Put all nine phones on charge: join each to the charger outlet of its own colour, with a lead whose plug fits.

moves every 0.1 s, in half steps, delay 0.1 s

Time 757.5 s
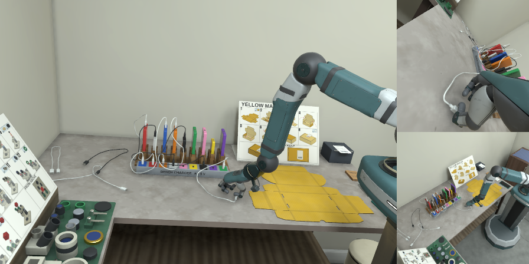C521 R552677539507597523411495545010t517529604i518565608m506544574e590540504

R501470498t502494503
R500468500t500501501
R500482500t499506499
Rt499507498
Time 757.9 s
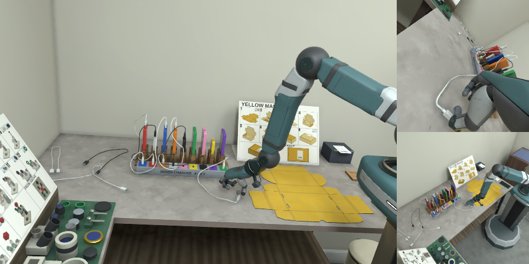C521 R552672539506597523411495545017t519522609i518565608m506544574e591535503

hold
Rt499503499
Rt499503499i500495500
hold
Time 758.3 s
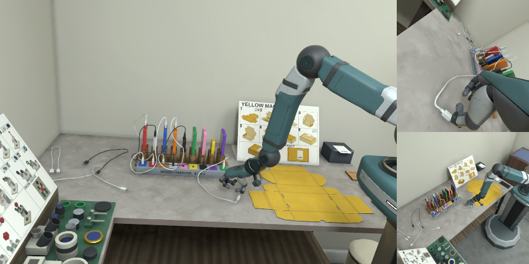C521 R552671539506597523411495545010t518528607i518565608m506544574e591535503

R502504499496498495500t500503500
R507510496491496484500t500503500i500497500
R513512494484492475500t500503500
R515512494483492472500t500503500
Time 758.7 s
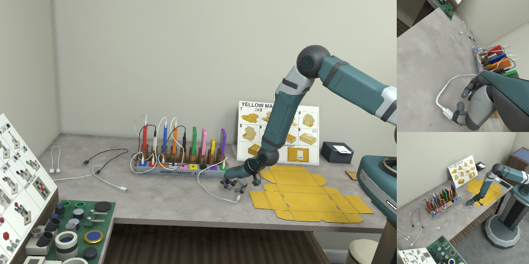C521 R553672538511597520410502543005t517532606i518560608m506544574e591534503

R515512494482492474500t500499499i500499499
R513512494482492474500t501501499i501496499m500500498
R509514495486494479500t500499500i500499500m499500500
R506516498t500502499i500498499m500500499
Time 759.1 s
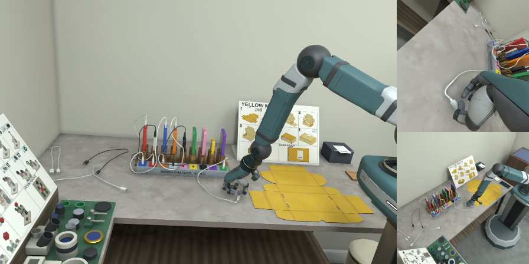C521 R557675536530595508410525536002t518533606i518558607m506544574e592535503

R504514499t500501501i500502501m500500501
R505506496500500500500m500500501
R505504496
R508504498t500501501
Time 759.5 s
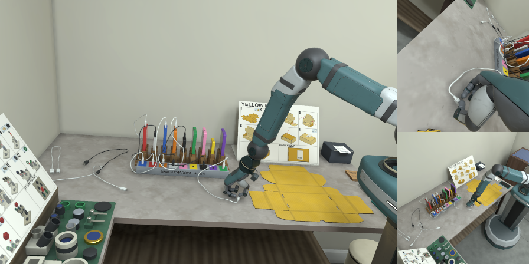C521 R558677536534594506411530534001t517535605i519558608m506544574e591536504

R510504497
R510506497500502500500t500499502
R508506498
R508508498
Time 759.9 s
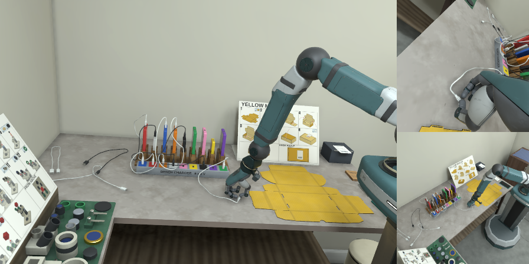C521 R560677535534594505411530534000t517536605i519559608m506544574e591536504

R506506498501504504500t501499502
R508506498503512512500i499500500
R508506500505512511500t501502499i500498499
R504504501502506508500t501504498i500497499m500500498
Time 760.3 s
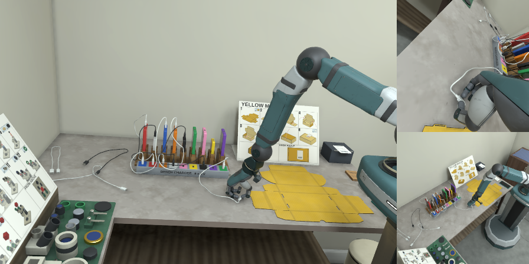C521 R561678535531595505412527539002t517534607i519559607m506544574e592536504

R500500500504506507500t500505497m500500497
R500500500507512517500i500497499m500500497
R502502499511516522500t500501499i500498499m500500497
R504502499513514523500m500500497
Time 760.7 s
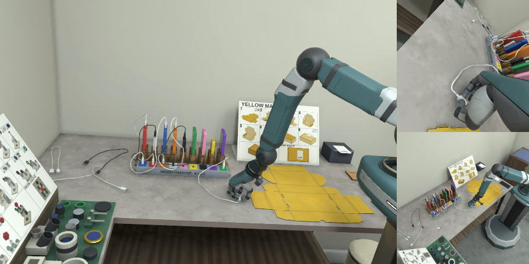C521 R561678535523597507413518546000t518537605i519557607m506544572e592537505

R504504499513510523500m500500497
R502504499513508521500t500501500m500500497
R502502499509506516500
R502502499504502507500t500502500m500500498
